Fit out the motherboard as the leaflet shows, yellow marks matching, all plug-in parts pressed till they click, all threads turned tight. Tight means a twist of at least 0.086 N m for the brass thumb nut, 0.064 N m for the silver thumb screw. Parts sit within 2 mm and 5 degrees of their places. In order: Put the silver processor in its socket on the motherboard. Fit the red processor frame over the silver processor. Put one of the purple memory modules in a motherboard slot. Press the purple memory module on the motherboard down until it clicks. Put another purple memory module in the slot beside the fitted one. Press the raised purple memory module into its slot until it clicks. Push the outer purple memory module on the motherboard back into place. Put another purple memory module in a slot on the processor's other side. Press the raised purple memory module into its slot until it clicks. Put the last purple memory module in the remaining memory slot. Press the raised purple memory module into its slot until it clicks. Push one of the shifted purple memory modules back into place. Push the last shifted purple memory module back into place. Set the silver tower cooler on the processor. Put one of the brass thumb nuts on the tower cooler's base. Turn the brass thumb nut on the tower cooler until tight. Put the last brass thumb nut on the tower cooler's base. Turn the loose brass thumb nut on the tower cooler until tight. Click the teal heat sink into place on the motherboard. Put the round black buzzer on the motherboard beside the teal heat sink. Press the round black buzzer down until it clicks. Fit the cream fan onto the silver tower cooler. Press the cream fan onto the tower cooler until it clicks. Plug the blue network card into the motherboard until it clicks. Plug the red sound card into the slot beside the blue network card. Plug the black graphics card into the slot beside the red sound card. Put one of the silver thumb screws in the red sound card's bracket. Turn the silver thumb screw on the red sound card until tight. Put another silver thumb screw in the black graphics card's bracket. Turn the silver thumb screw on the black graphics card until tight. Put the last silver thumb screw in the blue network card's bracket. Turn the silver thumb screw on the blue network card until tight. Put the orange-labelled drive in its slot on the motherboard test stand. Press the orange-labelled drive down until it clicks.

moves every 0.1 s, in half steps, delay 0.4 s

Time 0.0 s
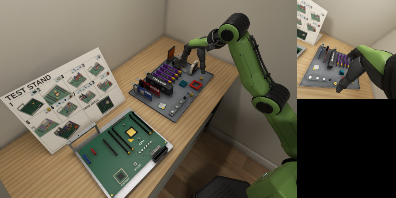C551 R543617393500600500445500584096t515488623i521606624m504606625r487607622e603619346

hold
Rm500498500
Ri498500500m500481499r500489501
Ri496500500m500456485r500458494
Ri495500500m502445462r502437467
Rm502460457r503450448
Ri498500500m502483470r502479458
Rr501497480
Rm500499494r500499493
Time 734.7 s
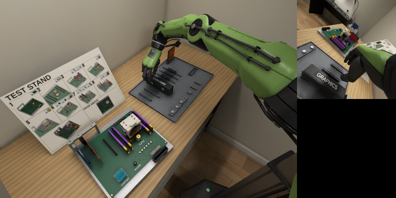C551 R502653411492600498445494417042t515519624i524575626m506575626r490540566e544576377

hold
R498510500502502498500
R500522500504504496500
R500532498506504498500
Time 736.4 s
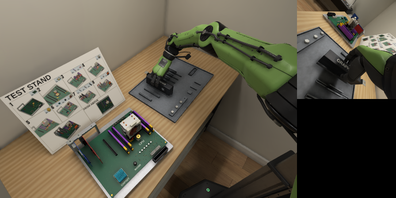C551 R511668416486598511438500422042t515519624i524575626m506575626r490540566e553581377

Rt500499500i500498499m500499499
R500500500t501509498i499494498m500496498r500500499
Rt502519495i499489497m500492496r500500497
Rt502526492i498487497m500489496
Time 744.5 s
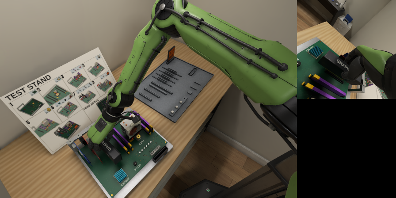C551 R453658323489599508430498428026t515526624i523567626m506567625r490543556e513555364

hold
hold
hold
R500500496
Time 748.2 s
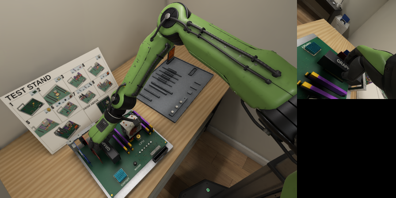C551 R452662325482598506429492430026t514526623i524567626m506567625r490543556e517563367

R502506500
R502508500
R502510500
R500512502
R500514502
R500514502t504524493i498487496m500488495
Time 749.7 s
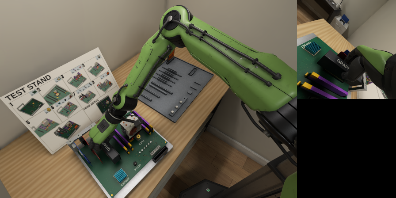C551 R452663324481598506429491430026t514525623i524566625m507566625r490543556e518565367

hold
R500498500500500500500
hold
hold
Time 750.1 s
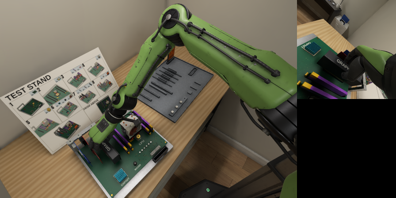C551 R452662325482598506429491430026t515525624i524566626m507567625r490543556e518564367

hold
R502498500500500500500t502524493
hold
hold
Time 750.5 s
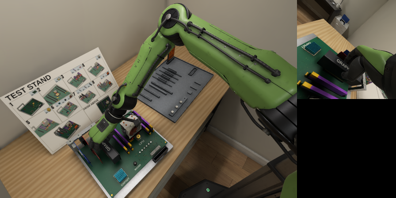C551 R452662325482598506429492430026t515526624i524566626m507567625r490543556e518564367

hold
R500500500t501519494i498488496m499489495
Rt500508498i499495498m499495498
Rt500499500i500501500m500501500
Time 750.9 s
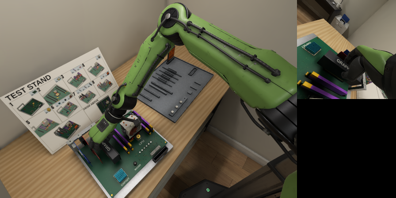C551 R452662325482598507429492430026t515526624i524567626m507568625r490543556e518563367

Rt500498500i500502500m500502500
Rt500497500i500503500m500503500
Rt500496500i500503500m500503500
Rt500496500i500504500m500503500r500499504
Rt500498501r500498506
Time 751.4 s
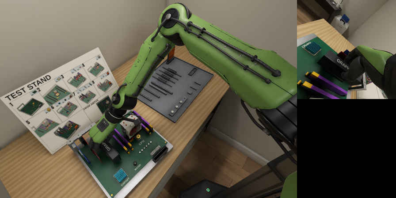C551 R452662325482598507429492430029t515525624i524569626m507569626r490543556e518563367

Rr500497507
Rr500499505
Rt501500500r500500504
hold
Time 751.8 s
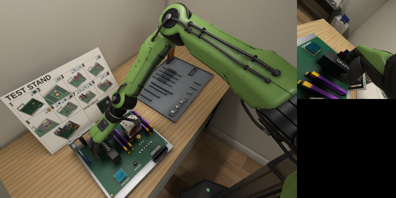C551 R452662325482598506429492430037t514521624i524573626m507573626r490542558e518564367

hold
R500498498r500500501
R500488498e500490500
R500474500e500474500
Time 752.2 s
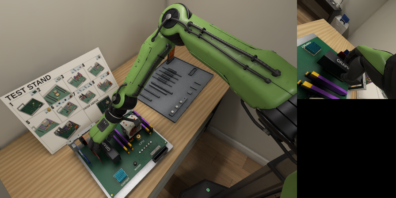C551 R452662325482598506429492430038t515520624i524574626m507573625r490540565e518564367

R502460500e500462500
R502450500e500456500
R502442500e498452498
R502442500e498452498
R504448502e500454500
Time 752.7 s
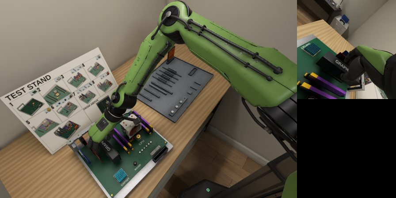C551 R452660325482598506429491430038t515520624i524574626m507573625r490540566e518561367

R506450502e500456500
R506448504e500456500
R506448502e500456500
R506446502e500454500
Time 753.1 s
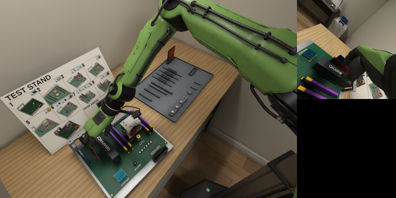C551 R451649324482598506429491430038t515520624i524574626m507573625r490540566e518551367

R506448502e500456500
R506452502e500456500
R506462502e502460502
R504478502e502476502
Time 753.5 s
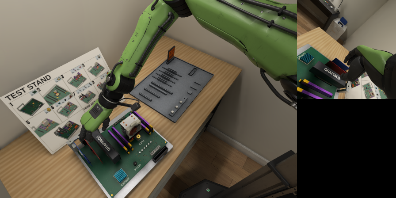C551 R451640324482598506429491430038t515520624i524574626m507573625r490540566e518541367

hold
hold
hold
hold
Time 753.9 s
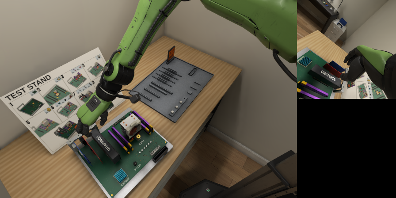C551 R452630325482598506429491430038t515520624i524574626m507573625r490540566e518531367

hold
Rt500499500i499501500m499499500
Rt500492501i498509501m499490495
Rt500481501i496521501m498475477
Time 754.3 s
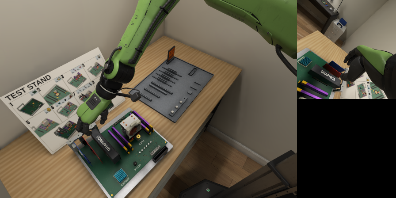C551 R452629325482598506429492430038t515520624i524574626m507573625r490540566e518531367

Rt500473499i493525499m499474462
Rt500476498i494521497m503483460
Ri495511497m502497475
Rm500499488
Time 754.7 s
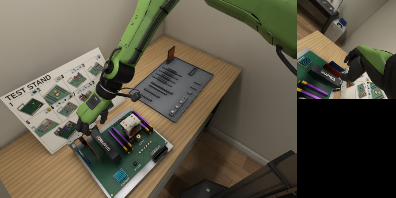C551 R452629325482598506429492430040t515518625i523576626m506570624r490540566e518531367

Rm500500495
Ri500501500
R503510518502496498500t500512501i500492501
R511530553504486494500t500516501i500488501
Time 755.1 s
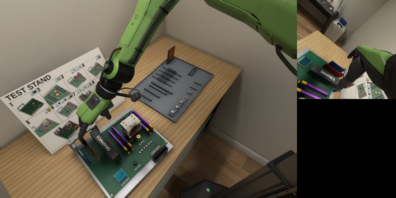C551 R452629325482598506429492430070t515489623i516604624m506544579r490540566e518530367

R520542581504480492500t500514501i500488501
R526540591504478492500t500512500i500493499
R528530593504478492500t500513500i500491499
R532522594504478494500t500513500i500490500
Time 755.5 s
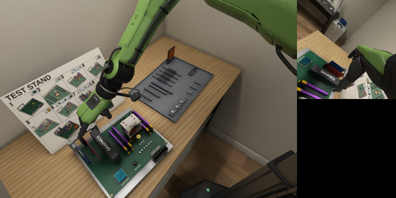C551 R452630326482598507430492429067t515491624i515602625m506544574r490540566e518531367

R536514592502478496500t500511500i500488500
R540508592500480496500t500509500i500488500
R548506590498484496500t500508500i500488500
R558510583496488498500t500500499i500497500
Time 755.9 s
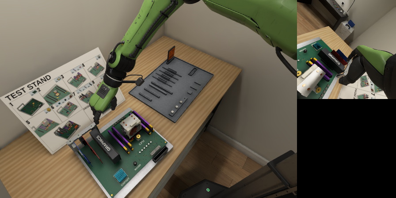C551 R457638345487599507441498419041t515510625i515588625m506544574r490540566e522535370

R569518567494496496500t501509498i501489498m500500498r500500498
R580528550492504494500t500501500i500498500m500499500r500499500
R584538534490510492500t501508499i501490498m500500499r500500499
R587544520490514490500t499499501i499501501m500500501r500500501
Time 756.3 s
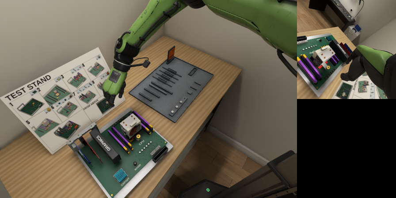C551 R465640364488599505454499411021t515523625i515573625m506544574r490540566e526539372

R590546510491518488500t500505499i500495499
R590546504491518486500t501513497i502488497m500500498r500501498
R590544500493520486500t500498500i500502500m500500501r500500501
R588542496493520486500r500500501
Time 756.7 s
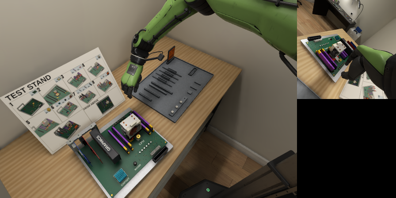C551 R482646376492600499453495412013t516527624i516566625m506543573r490540565e536546375

R591540490493520486500t499491502
R593538488495520486500
R585542488500520490500
R569550489508522494500
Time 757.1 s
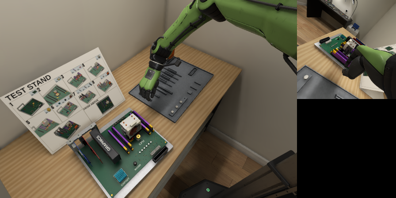C551 R501656377501600493441495420000t516535622i517558623m507543573r490541565e547551378

R545542490510518498500
R520522495
hold
hold
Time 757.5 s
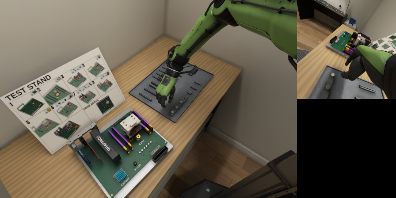C551 R520665375509599489429498430014t515526624i516566625m507543575r490540566e559555379

hold
hold
R500512498504506504500
R498524496506510506500
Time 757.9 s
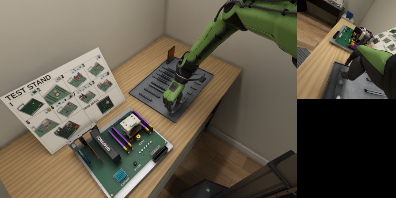C551 R527670374508599493423502436014t515526624i516567625m507543575r490540566e565558378

R500524496506508508500
R500518498506504506500
R500514498506502504500
R502514498506500504500
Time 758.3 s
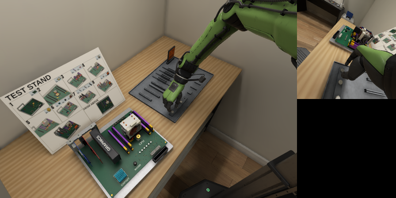C551 R526671374507600494423502437014t515526624i516567625m507543575r490540566e566559378

R500510500504500504500
R500506500502500502500
hold
hold
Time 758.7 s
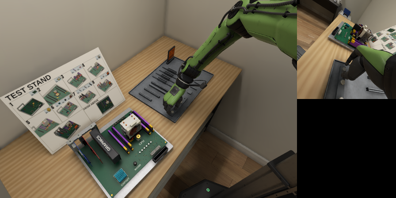C551 R526676373503600498420501440014t515526624i516567625m507543575r490540566e570563376

Rt500504500i500498500
Rt500505500i500497500
Rt500505500
R500500500500500500500t500504500i500497500
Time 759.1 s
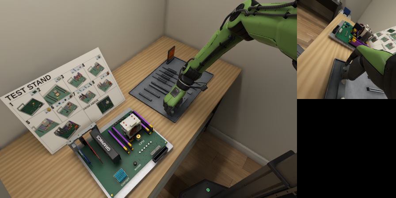C551 R526677373501600500420500440014t515526624i516567625m507543575r490540566e571564376

Rt500504500i500497500
Rt500504500i500497500
Rt500504500i500497500
Rt500504500i500497500
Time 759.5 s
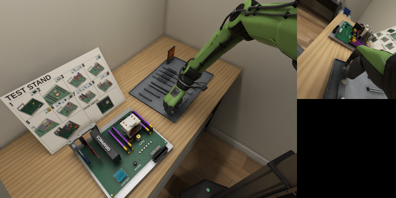C551 R526677373501600500420500440008t515531624i516564625m507543574r490540566e571564376

Rt500501500
Rt500505498i500497499m500500499r500500499
Rt500510496i501492497m500500497r500500497
Rt501513495i502489496
Rt501512496m500500497r500500497
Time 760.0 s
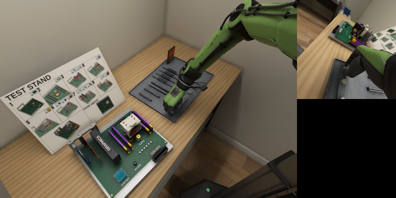C551 R526677373501600500420500440003t515534625i516561625m507543574r490540566e571564376

Rm500500497r500500497
Ri502489496m500500497
Rm500500497r500500497
hold
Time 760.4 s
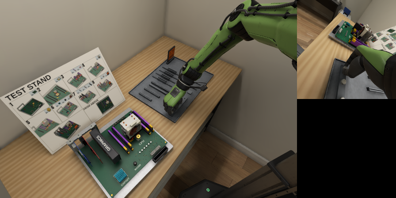C551 R526677374501600500420500440000t515536624i516560625m507544572r490540563e571564376

Rm500500497r500501497
hold
R500496498t502511497m500500497r500501498
R500484498e500484500
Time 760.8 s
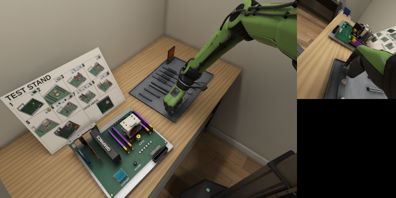C551 R526677373501600500420500440001t515536624i516560625m507544568r490540560e571564376

R500474500m500501498r500501499e502474498
R500472500e502472498
R502484498e502484500
hold
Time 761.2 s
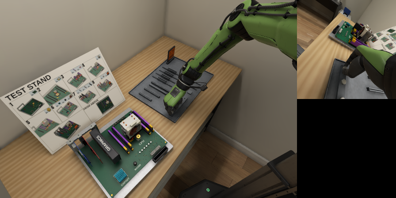C551 R526677373501600499420500440001t515536624i516559625m507544565r490542557e571564376

R500500500
hold
hold
R461486512508494504500
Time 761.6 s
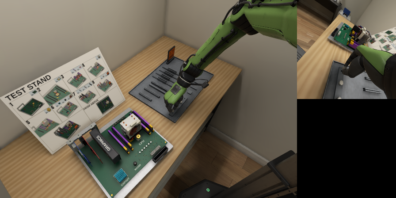C551 R526672373501600500420500440001t515536624i516559625m507545564r490542556e571559376

R423474524516486509500
R403468527518484509500
R399468523517484511500
R401466517517486513500
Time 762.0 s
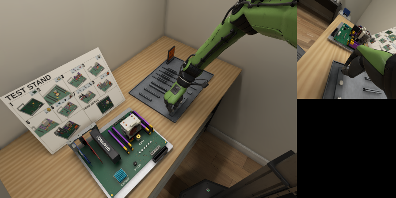C551 R526672374500600500420500440001t515536624i516559625m507545564r490542556e571559376

R403464511515488513500
R404464505515490515500
R402464501515492517500
R400464497515494517500
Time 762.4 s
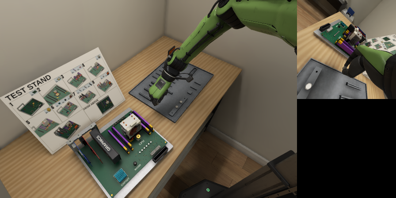C551 R505665380492599513428503431001t515536624i516559625m507545564r490542556e560555377

R402462493515496519500
R404462489513500521500
R407460485513504523500
R407462477511510525500
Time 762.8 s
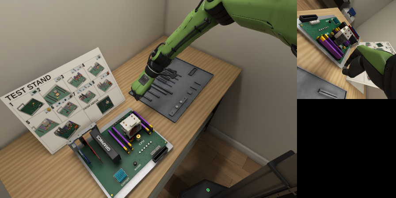C551 R484657381480595523432503427001t515536624i516559625m507545564r490542556e550552377

R407466471507516526500
R416474464501524526500
R424480456497528524500
R434488451493530522500
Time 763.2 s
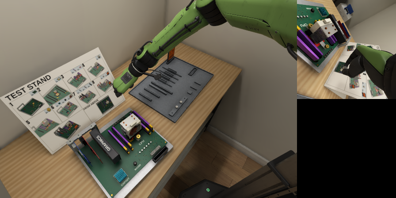C551 R465650379468590531432501427001t515536624i516559625m507545564r490542556e544552376

R442494447489532517500
R451500444483532513500
R457502442482530509500
R461504442482530505500
